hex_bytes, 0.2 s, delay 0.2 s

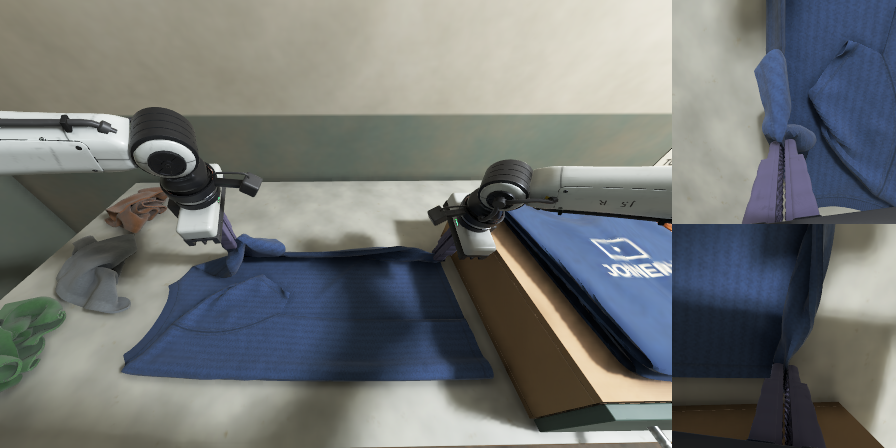R 260 440 361, 0 96 27, 0 -27 96, 4. L -229 357 327, -12 95 28, 17 30 -94, 4. Base. Head 0 43. Camera 1291, 0 68 73, 100 0 0

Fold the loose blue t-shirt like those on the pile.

8047CA81179C800800FE87DA8E58AB841807746FC0800800800800800
